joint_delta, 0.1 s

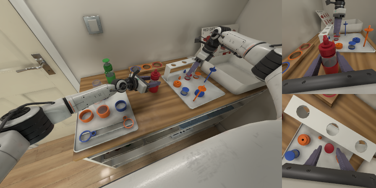R joints 86 58 -84 42 -85 81 -42, 561 -570 931, 17 9 -98, 43 -90 0, 58. L joints 71 0 -93 65 -79 13 -30, 549 -271 945, 27 -89 -36, -96 -29 0, 57. Torso joints 375. Base. Head -20 49. Camera 144 -27 1342, 62 -23 -75, -34 -94 0

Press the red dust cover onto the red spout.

R483497501496504485496500 L500500500500500500499491 B500500500
